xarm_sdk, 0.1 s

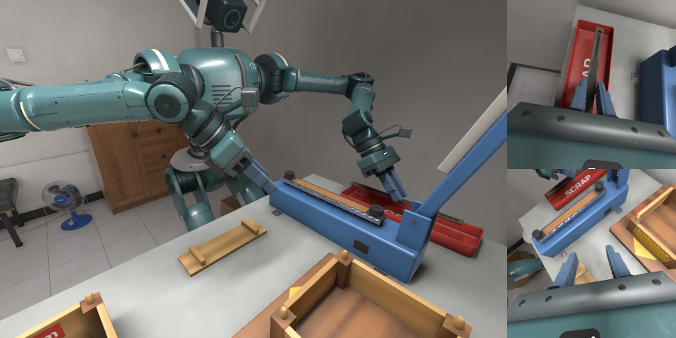R 433 -184 955, 31 60 -74, 88 -47 -1, 49. L 569 153 846, 66 -2 -75, -5 -100 -1, 17. Base. Camera 714 -455 1149, -69 60 -40, 66 75 -2
right.set_servo_cartesian([432.8, -184.1, 954.7, -179.1, -42.5, 61.5])
right.set_gripper_position(381)
left.set_servo_cartesian([568.5, 152.9, 846.3, -179.0, -41.2, -3.5])
left.set_gripper_position(129)
base.move(0.0, 0.0, 0.0)

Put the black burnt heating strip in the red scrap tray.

right.set_servo_cartesian([433.0, -184.1, 954.5, -179.1, -42.6, 61.5])
left.set_servo_cartesian([576.8, 157.2, 843.0, -178.9, -41.2, -2.8])
left.set_gripper_position(0)
